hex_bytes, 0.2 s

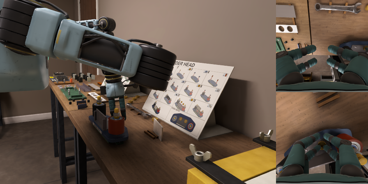R -64 262 768, 14 99 2, 9 1 -100, 7, tips 19 -11 131, 19 11 131, -19 11 131, -19 -11 131. L -149 128 1059, 0 100 -1, 48 -1 -88, 24, tips 19 20 109, 19 -20 109, -19 -19 109, -19 20 109. Base. Camera 334, 1 21 98, 100 -3 0

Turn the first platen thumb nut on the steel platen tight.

7F98117FE7E17F0885F0B8008008008008008008008008008008008007FE8047FE800800800C91800800800800800800800800800800800800800800800
